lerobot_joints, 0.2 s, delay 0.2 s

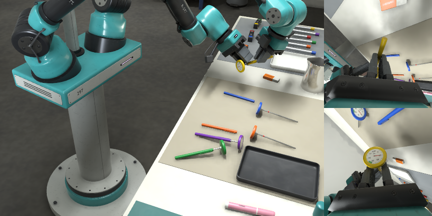R joints -32 55 109 -129 40 75, 655 173 126, 78 11 -62, -61 36 -71, 20. L joints -6 53 71 -12 78 -103, 697 213 124, -33 -9 -94, 84 -48 -25, 8. Camera 1031 -945 750, -44 67 -59, 84 55 1
{"right_j1.pos": -31.6, "right_j2.pos": 54.7, "right_j3.pos": 109.0, "right_j4.pos": -129.1, "right_j5.pos": 40.3, "right_j6.pos": 74.5, "right_grip.pos": 21, "left_j1.pos": -6.3, "left_j2.pos": 52.5, "left_j3.pos": 70.6, "left_j4.pos": -11.6, "left_j5.pos": 78.5, "left_j6.pos": -103.4, "left_grip.pos": 8}

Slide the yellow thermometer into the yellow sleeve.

{"right_j1.pos": -31.9, "right_j2.pos": 54.0, "right_j3.pos": 109.5, "right_j4.pos": -128.4, "right_j5.pos": 39.8, "right_j6.pos": 75.2, "right_grip.pos": 25, "left_j1.pos": -6.3, "left_j2.pos": 52.5, "left_j3.pos": 70.6, "left_j4.pos": -11.6, "left_j5.pos": 78.5, "left_j6.pos": -103.5, "left_grip.pos": 0}
